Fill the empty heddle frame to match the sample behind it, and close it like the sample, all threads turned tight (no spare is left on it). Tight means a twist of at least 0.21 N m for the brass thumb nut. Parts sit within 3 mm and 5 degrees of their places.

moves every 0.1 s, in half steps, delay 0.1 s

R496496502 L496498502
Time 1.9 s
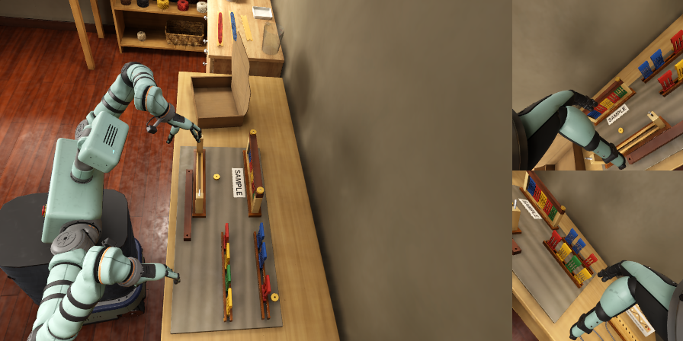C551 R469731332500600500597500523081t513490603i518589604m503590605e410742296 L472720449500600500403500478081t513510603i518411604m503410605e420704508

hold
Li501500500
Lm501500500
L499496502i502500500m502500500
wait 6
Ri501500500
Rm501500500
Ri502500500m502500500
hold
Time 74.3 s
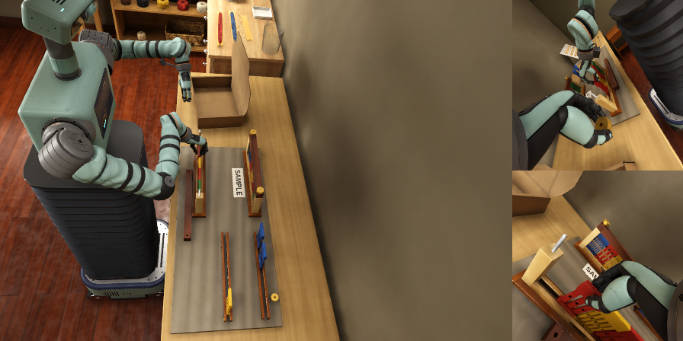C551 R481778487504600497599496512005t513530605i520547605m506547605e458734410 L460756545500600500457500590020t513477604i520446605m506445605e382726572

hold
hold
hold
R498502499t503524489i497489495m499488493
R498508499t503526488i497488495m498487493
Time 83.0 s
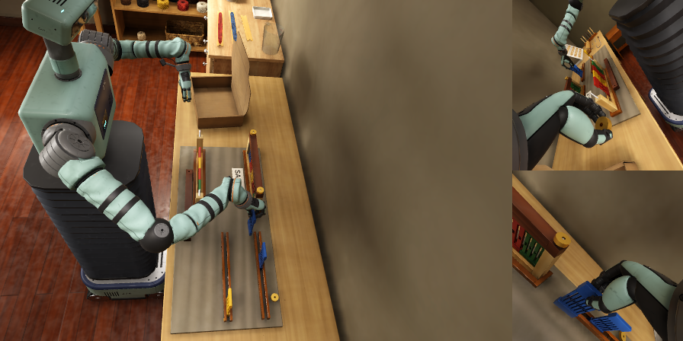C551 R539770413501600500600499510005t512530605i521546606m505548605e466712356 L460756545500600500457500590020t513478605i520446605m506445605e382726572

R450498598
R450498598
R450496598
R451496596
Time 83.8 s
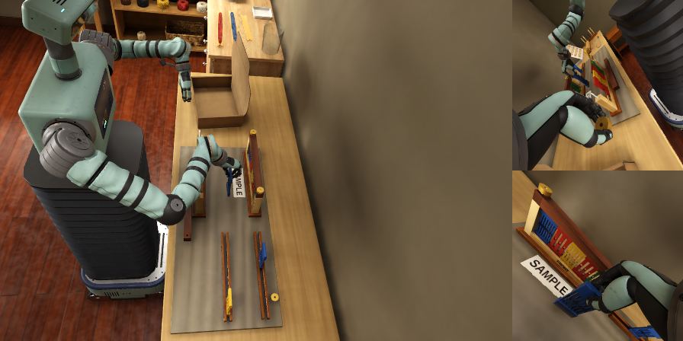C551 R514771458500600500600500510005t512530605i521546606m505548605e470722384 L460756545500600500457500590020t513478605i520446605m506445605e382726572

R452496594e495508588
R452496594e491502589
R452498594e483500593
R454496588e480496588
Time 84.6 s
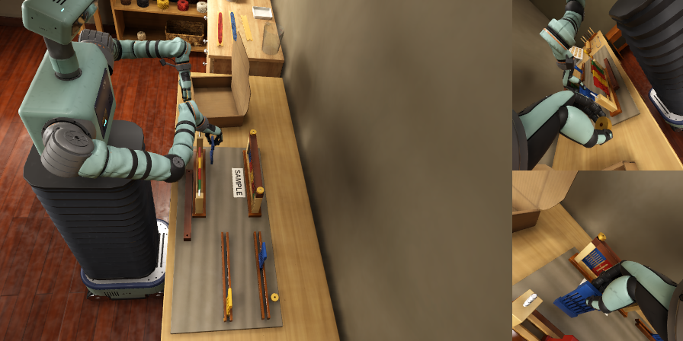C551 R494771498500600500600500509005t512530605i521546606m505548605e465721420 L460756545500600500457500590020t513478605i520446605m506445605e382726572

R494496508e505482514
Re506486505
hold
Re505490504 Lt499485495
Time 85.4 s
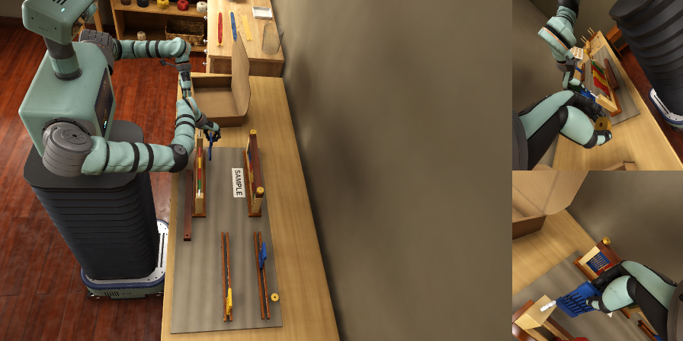C551 R493770501500600500600500510005t512530605i521546606m505548605e467715424 L460756545500600500457500590020t512478604i520446605m506444605e382726572

hold
Lt502485496
R498496496
hold
hold
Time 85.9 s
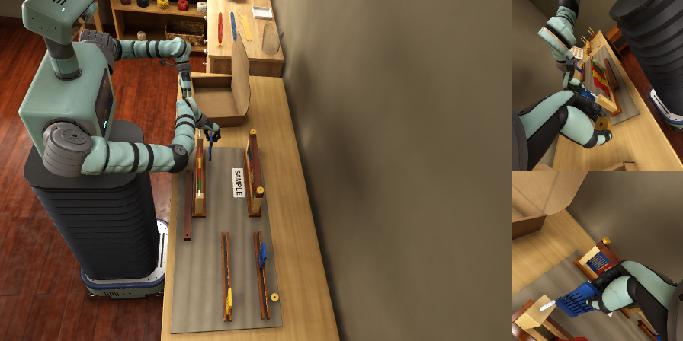C551 R493770501500600500600500510005t512530605i521546606m505548605e467715424 L460756545500600500457500590020t512478604i520446605m506445605e382726572

R488498499498502499500
R478498498498506499500e497494513
R473496499498508499500e499490514
R472496501498508499500e496492515
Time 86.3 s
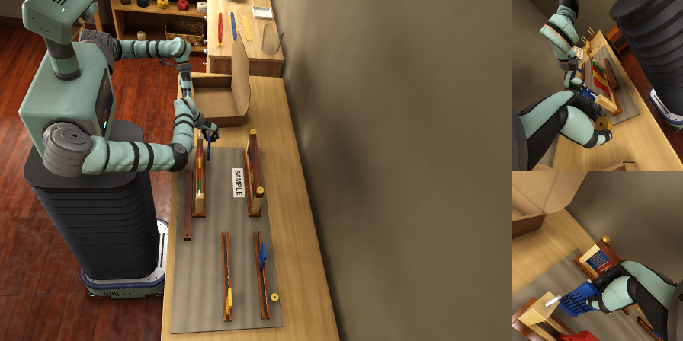C551 R490771501501600499600499507005t512530605i521546606m505548605e467714425 L460756545500600500457500590020t513478604i520446605m506445605e382726572

R473496499e499492512
R475496496e501492506
R480498497i497490496m500492496e501492506
R482498501e500490510
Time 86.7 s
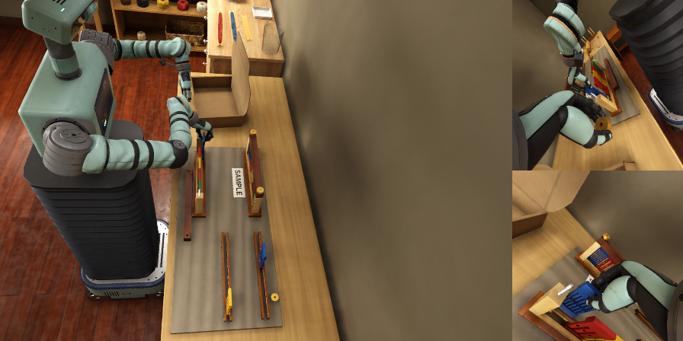C551 R485771501501600499600499504005t512530605i521546606m505548605e466713426 L460756545500600500457500590020t513478604i520446605m506445605e382726572

R483496502e498494509
R484496501e498500506
R487498497e498502503
R490502497
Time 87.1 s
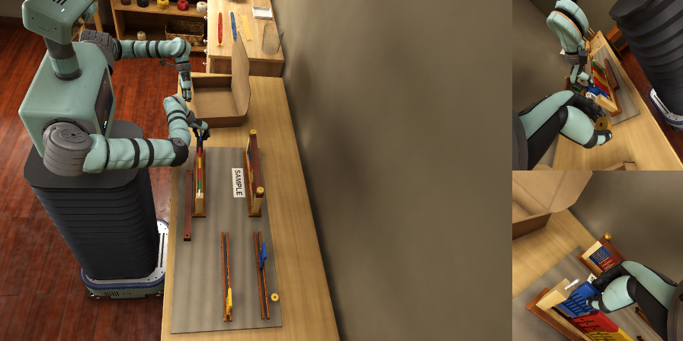C551 R481771501501600499600499504005t512530605i520546606m506548605e466712428 L460756545500600500457500590020t513478604i520446605m506445605e382726572

R494506498
R497508498
R496506495
R498506493
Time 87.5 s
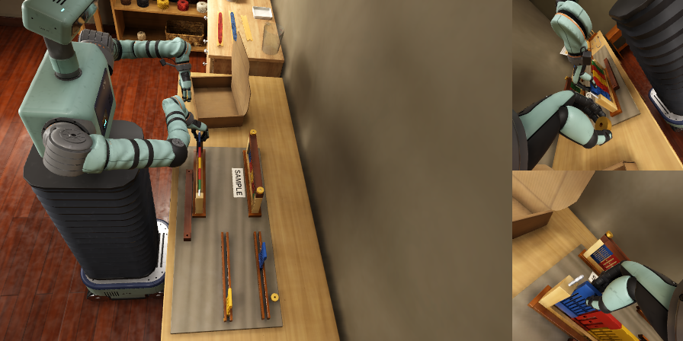C551 R480773501501600499600499504005t512530605i520546606m506548605e466713428 L460756545500600500457500590020t513478604i520446605m506445605e382726572

R499508494
R498510496
R498514499
R498514499
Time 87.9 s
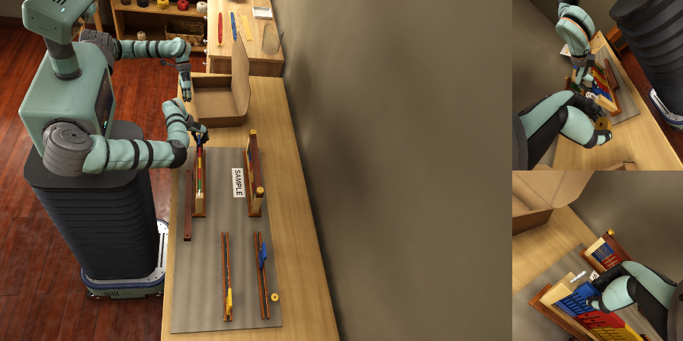C551 R480775500501600499600499504005t512530605i520546606m506548605e465714427 L460756545500600500457500590020t513478604i520446605m506445605e382726572

R497512500
R497510500
R498506499
R498502499
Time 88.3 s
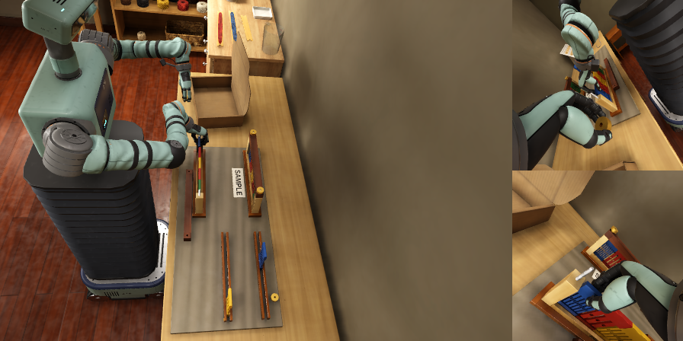C551 R480779501501600499600499504005t512530605i520546606m506548605e464715428 L460756545500600500457500590020t513478604i520446605m506445605e382726572

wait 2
Rt502513496i499493498m499494497
Rt501505499i500498499m500498499
Rt500499500i500501500m500501500
Rt500499500m500501500
Rt500498500i499502500m500502500
Rt500498500i500502500m500502500
Rt501495500i500507500m500505500
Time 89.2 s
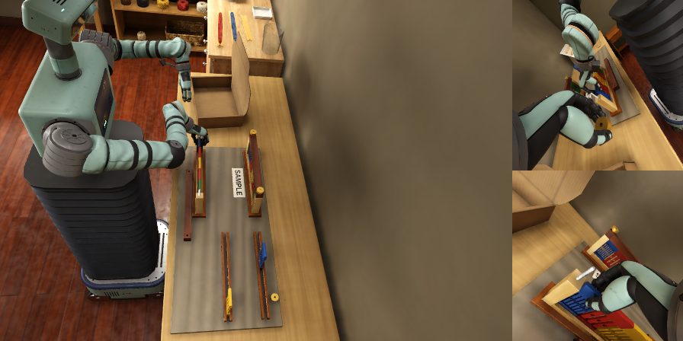C551 R480779501501600499600499504009t512527605i520548606m506549605e464716428 L460756545500600500457500590020t513478604i520446605m506445605e382726572

Rt501491500i500511500m500510500 Lt503485496i499508497
Rt501487499i500515499m500515500
Ri500512499
hold
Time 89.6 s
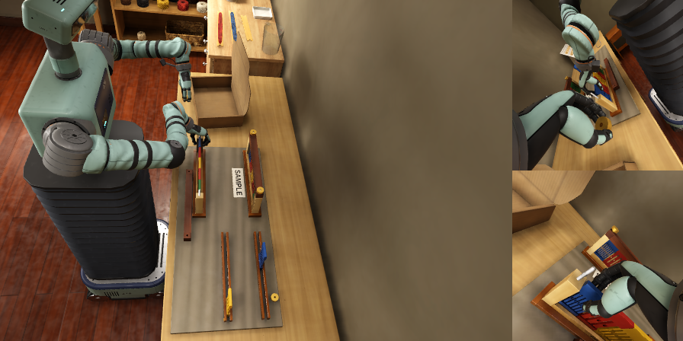C551 R480779501501600499600499504028t513519605i520559606m506559605e464716428 L460756545500600500457500590020t514478604i520446605m506445605e382726572

hold
hold
Lt500484496
hold
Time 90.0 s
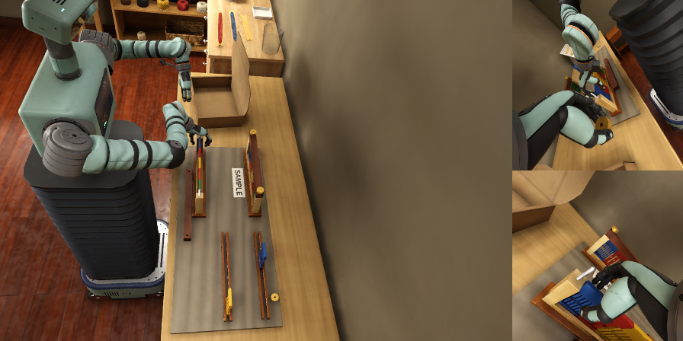C551 R480779501501600499600499504041t513513604i520566605m506566605e464716428 L460756545500600500457500590020t514478604i521446605m506445605e382726572

hold
R497492498
R498470496
R497446490
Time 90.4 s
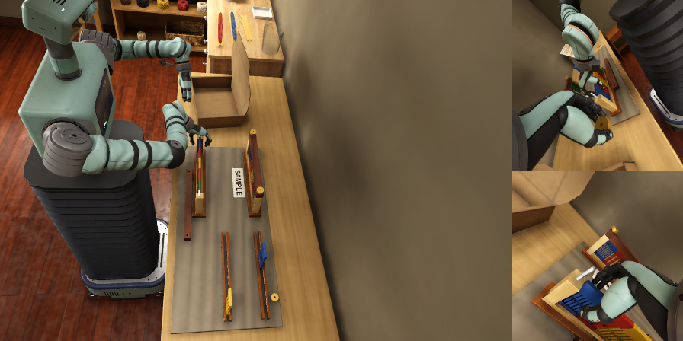C551 R480779501501600499600499504041t513513604i520566605m506566605e464715428 L460756545500600500457500590020t514478605i521446605m506445605e382726572

R497440468e529478469
R494446442e536480447
R495464418500498500500e535490426
R494482399e531496410
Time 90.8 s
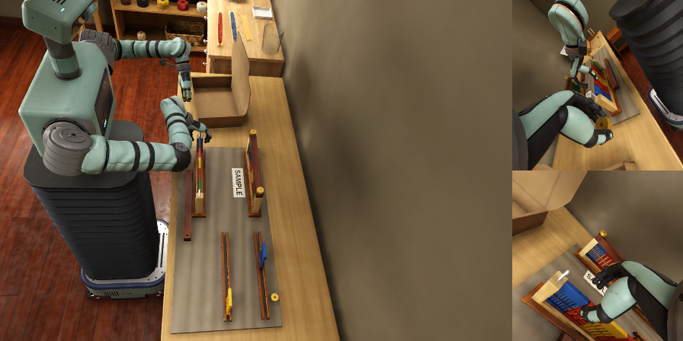C551 R480767495501600499600499504041t513513604i520566605m506566605e470711421 L460756545500600500457500590020t514478605i521446605m506445605e382726572

R493490391500498500500
R493492388
R493490388499498502500
R492492390
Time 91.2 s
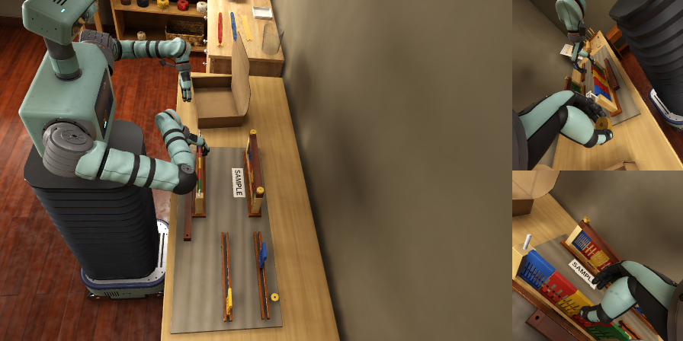C551 R480764472502600500600498506041t513513604i520566605m506566605e476711399 L460756545500600500457500590020t514478605i521446605m506445605e382726572

R490492389499498502500
R491492387499498502500e488472392
R493492385499498502500e479466390
R493492388e469466390
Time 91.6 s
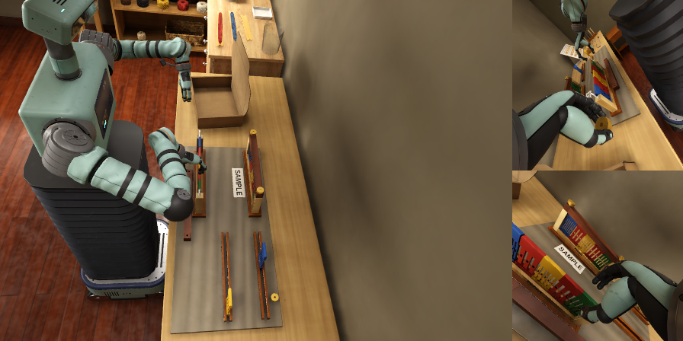C551 R479763447501600500600499508041t513513604i520566605m506566605e476707374 L460756545500600500457500590020t514478605i521446605m506445605e382726572

R493496391499498502500e458466391
R492502395e449464400
R494528417e449486425
R495558441e459510455
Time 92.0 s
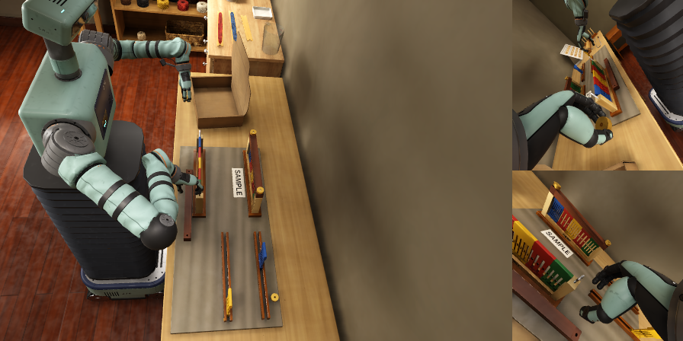C551 R478762424500600500600500510041t513513604i520566605m506566605e467699350 L460756545500600500457500590020t514478605i521446605m506445605e382726572

R496584466e474534485
R499598489500498500500e485550506
R498602499e488558519 Lt499484495i498507498
R500600500e490558523
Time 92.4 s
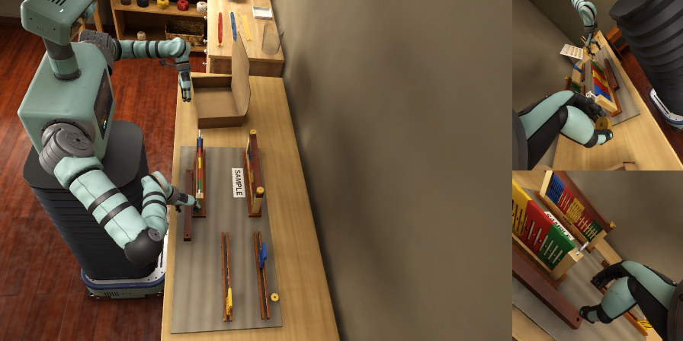C551 R478780415500600500599500510041t513513604i520566605m506566605e461705345 L460756545500600500457500590020t514478605i521446605m506445605e382726572

R498586499e490550523
R497570498e491540521
R498548499
R497532500
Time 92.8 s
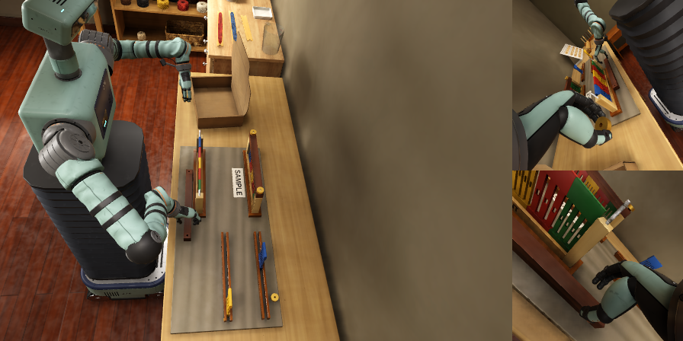C551 R478800415500600500599500511041t513513604i520566605m506566605e458716349 L460756545500600500457500590020t512478604i520446605m506445605e382726572

R498516499
hold
R498498499
hold
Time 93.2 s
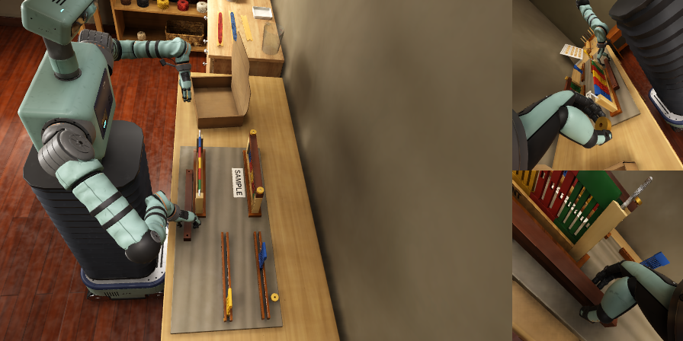C551 R478805415500600500599500511041t513513604i520566605m506566605e458719351 L460756545500600500457500590020t512478604i520446605m506445605e382726572

Lt502485496
hold
hold
hold
hold
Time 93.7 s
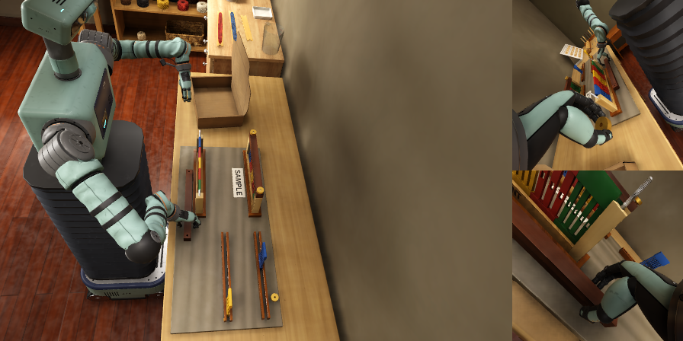C551 R478805415500600500599500511041t513513604i520566605m506566605e457719351 L460756545500600500457500590020t513478605i520446605m506445605e382726572

R500496500
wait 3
Rt500506500i500495500m499494500
Rt500512500i500489500m499489500
Rt500512500i500488500m500488500
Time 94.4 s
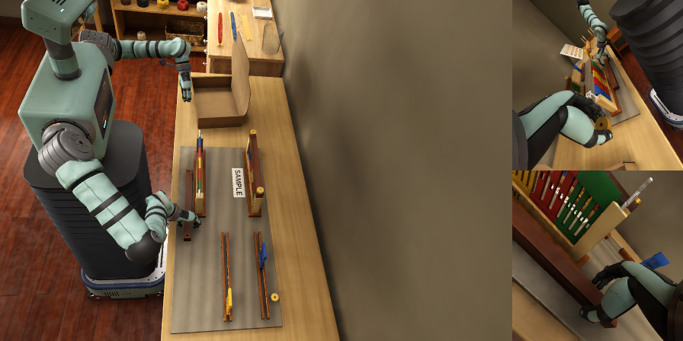C551 R478805415500600500599500511039t513514604i520565605m506565605e458719351 L460756545500600500457500590020t513478605i520446605m506445605e382726572

R498498499t500503500i499499500m500498499
Rt501512497i499497499m500496498
Rt502524491i498491497m499491495
Rt503529488i498486496m499486494
Rt503527489
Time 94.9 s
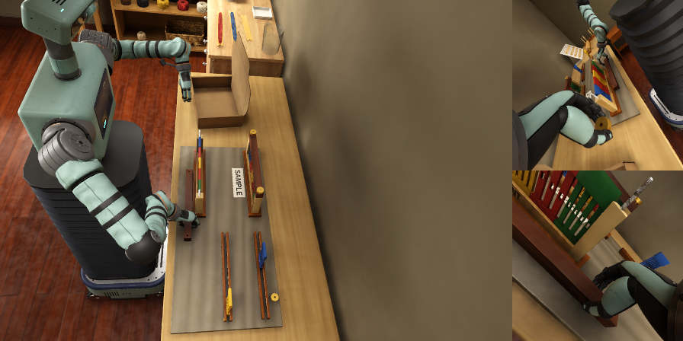C551 R478805415500600500599500511024t513522604i520558605m505558605e458719351 L460756545500600500457500590020t513478605i520446605m506445605e382726572

R499498489t503528488i499484495m500483493
R499496472i499484495
R500496457
R501498450t503528488e494474472
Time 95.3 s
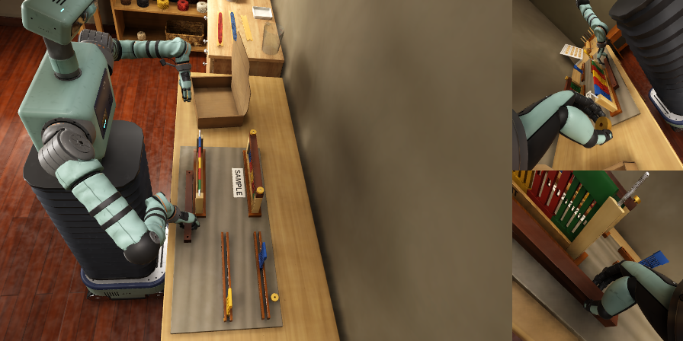C551 R478805414500600500599500511022t513524604i520558605m506558605e457718349 L460756545500600500457500590020t513478605i520446605m506445605e382726572

R500498447
R499496449
R499496449
R500498452
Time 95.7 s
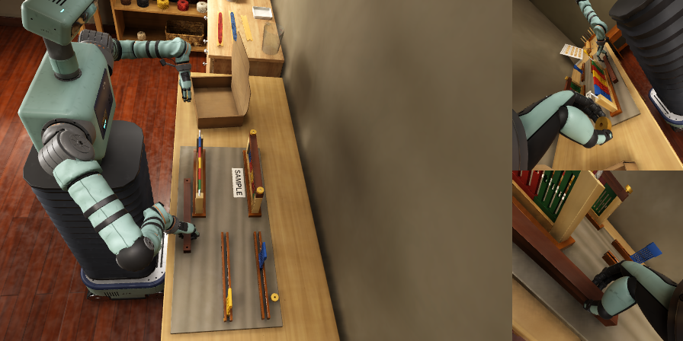C551 R479805402500600500599500511022t513523604i520558605m506558605e454713342 L460756545500600500457500590020t513478605i520446605m506445605e382726572

R499498459e492478481
R499496469
R500496480t503528489i498486496m498484494
R500498490
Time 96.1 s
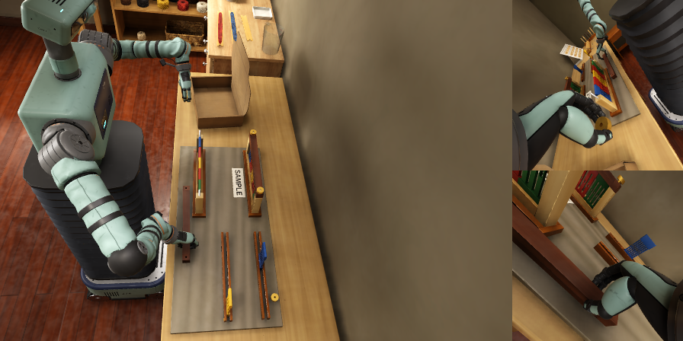C551 R479805393500600500599500511022t513523604i520558605m506558605e452708338 L460756545500600500457500590020t513478605i520446605m506445605e382726572

hold
hold
Rt504527489m500485494
Rt504526489i498487496m500486494
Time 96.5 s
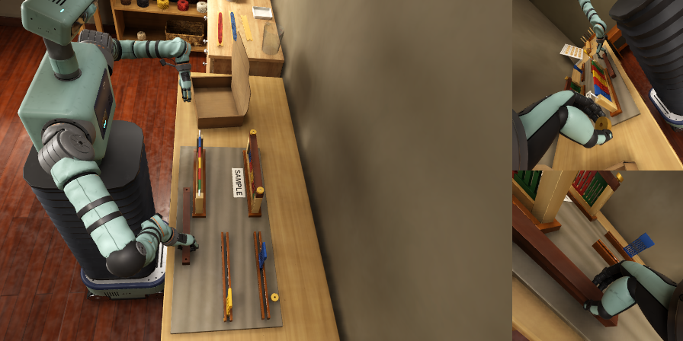C551 R479805391500600500599500511022t512523604i520557605m505558605e452708337 L460756545500600500457500590020t513478605i520446605m506445605e382726572

Rt504526490m500486495
Rt501514496i499493498m499493497
Rt499500500i501500500m499500500
Rt500499500i500501500m499501500
Rt500499500i500502500m500501500
Rt500499500i500502500m500502500 Lt500484495i499506498
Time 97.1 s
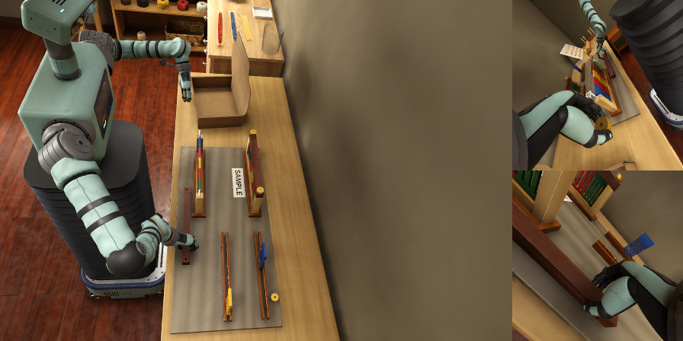C551 R479805392500600500599500511026t512520604i520559605m505559605e452708337 L460756545500600500457500590020t513478605i520446605m506445605e382726572

Rt500498500i500503500m500503500
Rt500491500i500507500m500508500
Rt500492500i500506500m500506500
Rt500495500i500503500m500503500
hold
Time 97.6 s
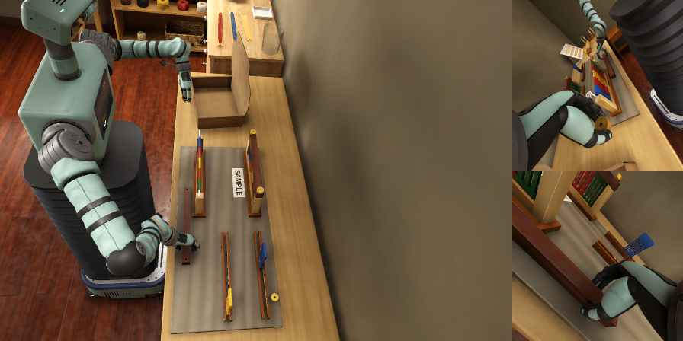C551 R479805391500600500599500511039t512514605i520565605m505566605e452708337 L460756545500600500457500590020t513477604i520445605m506444605e382726572

hold
R498496499
R499486502
R498470506
R497466518
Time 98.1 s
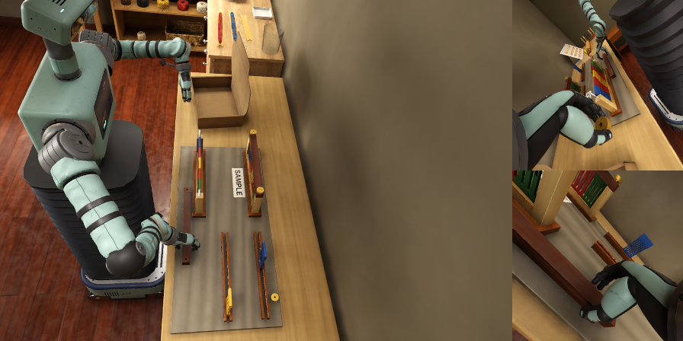C551 R479804392500600500599500510041t512513604i520566605m505566605e452707337 L460756545500600500457500590020t513477604i520445605m506444605e382726572

R495474536
R493484558e522518527
R491488574e528532542
R490492578e526538545
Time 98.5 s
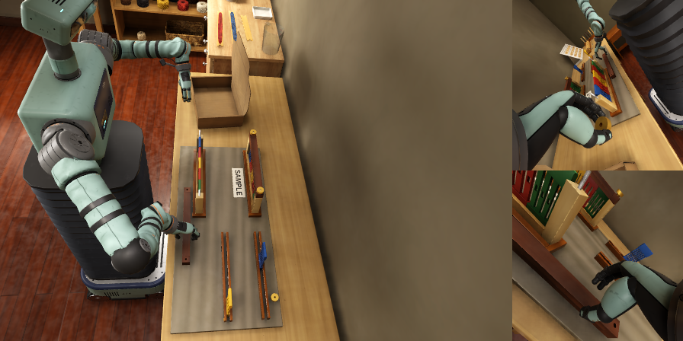C551 R478798402500600500599500510041t512513604i520566605m505566605e454708339 L460756545500600500457500590020t513477604i520445605m506444605e382726572

R492494572500498500500e521538544
R493504555e513534538
R493522535e505532532
R497530518
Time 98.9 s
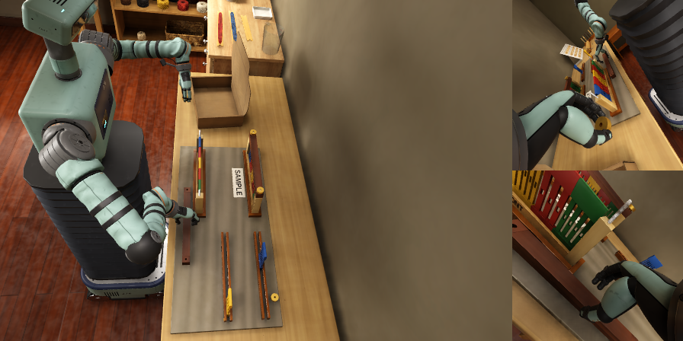C551 R476799416500600500599500511041t512513604i520566605m505566605e459716349 L460756545500600500457500590020t513477604i520445605m506444605e382726572

R498526506
R498516499
R498506499
R498500499
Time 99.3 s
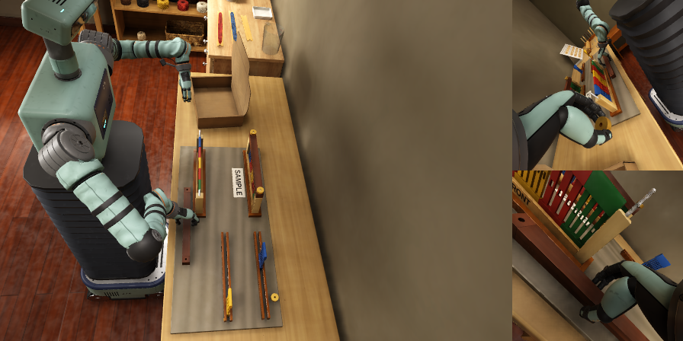C551 R476805418500600500599500511041t512513604i520566605m505566605e458720352 L460756545500600500457500590020t513477604i520445605m506444605e382726572

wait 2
R498498499t500507500i500494500m500494500
Rt500512500i500489500m500489500
Rt500509500i500491500
Rt501507499i499498500m500497499 Lt501485495m499508496
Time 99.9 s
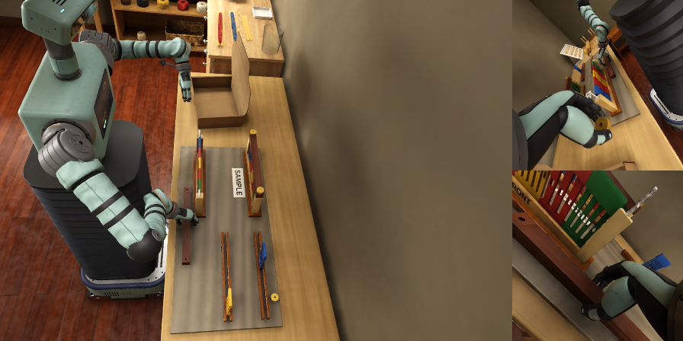C551 R476805418500600500599500511030t512518605i521561605m505561606e458721352 L460756545500600500457500590020t513477604i520445605m506444605e382726572

Rt502516495i498495498m500495497
Rt503527489i498489496m500489494
R498482499t503527489i498487496m500487495
R498456499t503528488i498483495m499484494
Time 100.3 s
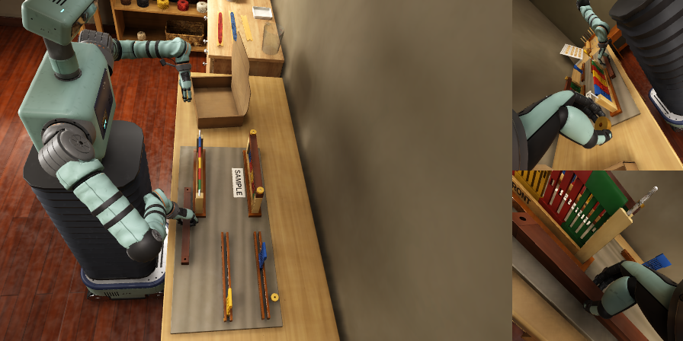C551 R476805418500600500599500511023t513524604i520559605m505559605e458721352 L460756545500600500457500590020t513477604i520445605m505445604e382726572

R498428499e512462481
R498406499i499483495e514450478
R498394499m500485494e513446477
R499392502e513444480
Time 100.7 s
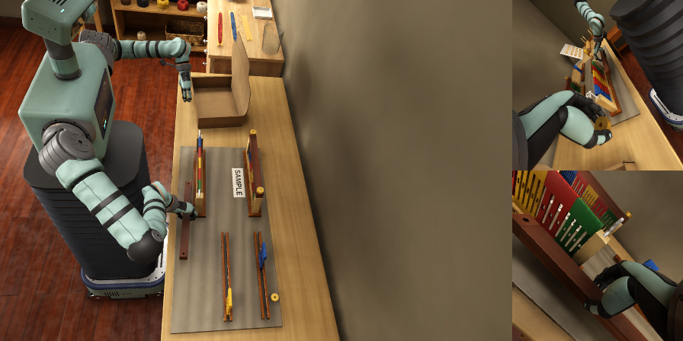C551 R476794418500600500599500511022t513524604i519558605m504558605e460713349 L460756545500600500457500590020t513477604i520445605m505445604e382726572

R502398514e520454498
R505408536e531468522
R508426562e545488550
R512448583t502528488i498485495e551504578
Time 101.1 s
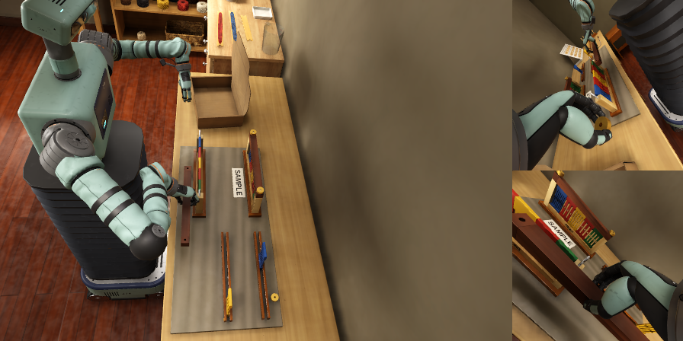C551 R477769422500600500599500511022t513523604i520558605m505558605e464703348 L460756545500600500457500590020t513477604i520445605m505445604e382726572

R514462597e551510595
R514466599e544506603
R514468599e537502602
R512468598e530496602
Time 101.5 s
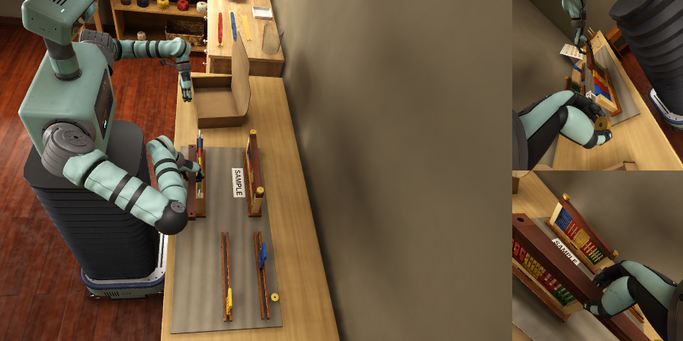C551 R480760442500600500599500511022t512523604i520558605m505558605e475704368 L460756545500600500457500590020t513477604i520445605m505445604e382726572

R512470593
R509474583t502527489i498486496m500486495
R509488567503502500500
R508514549
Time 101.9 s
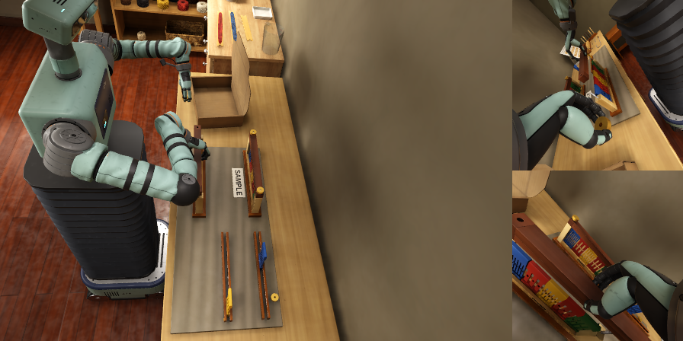C551 R482754464500600499599500511022t512523604i520558605m505558605e480703389 L460756545500600500457500590020t513477604i520445605m505445604e382726572

R504530528501500498500
R501532508
R500522497t503526490
R498508496
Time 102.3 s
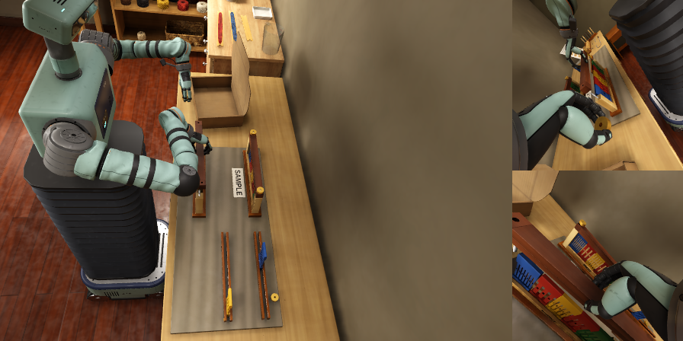C551 R483759472500600500599500510022t511524604i520558605m506558605e478707397 L460756545500600500457500590020t513477604i520445605m505445604e382726572

Rt504525490
R497498498i498487496
hold
hold
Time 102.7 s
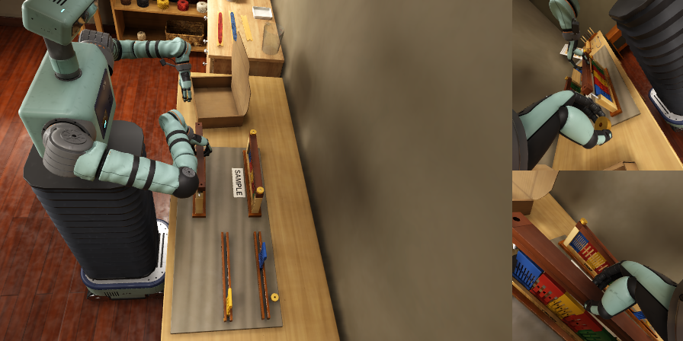C551 R483761471500600500599500510022t512523604i520558605m506558605e478708397 L460756545500600500457500590020t513477604i520445605m505445604e382726572

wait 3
R498496496
hold
hold
R497500498
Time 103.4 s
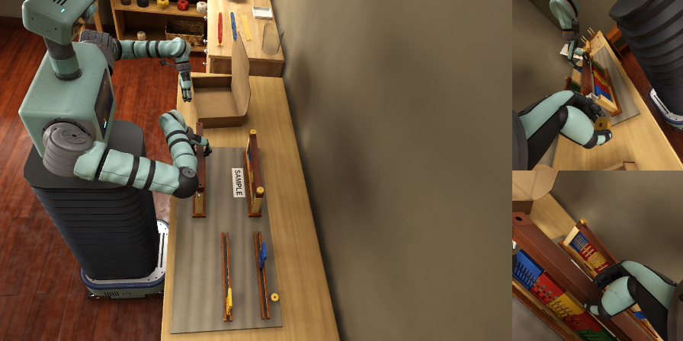C551 R483761471500600500599500510022t512523604i520558605m506558605e478708396 L460756545500600500457500590020t513477604i520445605m505445604e382726572

R498502496500502500500 Lt500485496m500507498
R500502497
R498502499500502500500
hold
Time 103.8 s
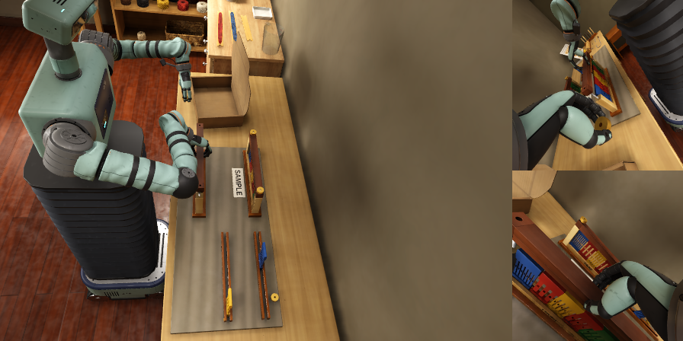C551 R483762471500600500600500509022t512523604i520558605m506558605e478708396 L460756545500600500457500590020t512477604i520445605m505444605e382726572

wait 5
R498498499
R498500499
R497500498
R497502498
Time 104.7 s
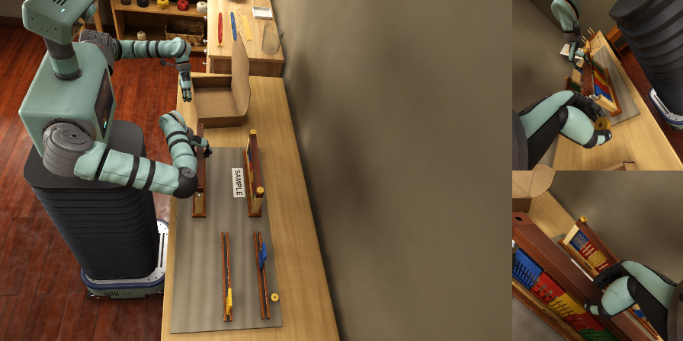C551 R483763471500600500600500509022t512523604i520558605m506558605e477709397 L460756545500600500457500590020t512477604i520445605m505444605e382726572

R498504499
R498504499
R497502498
hold
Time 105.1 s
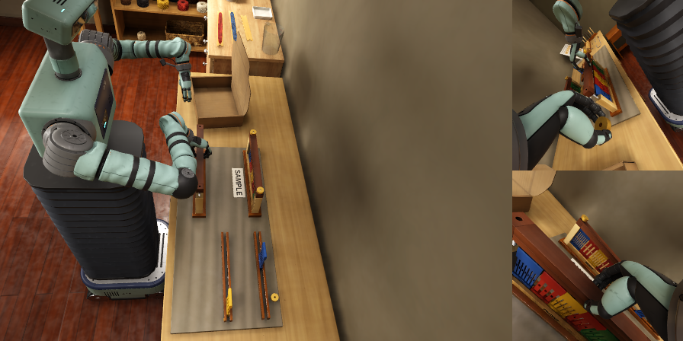C551 R483765471500600500600500509022t512523604i520558605m506558605e477710397 L460756545500600500457500590020t512477604i520445605m505444605e382726572

R500498497
hold
hold
R497496498
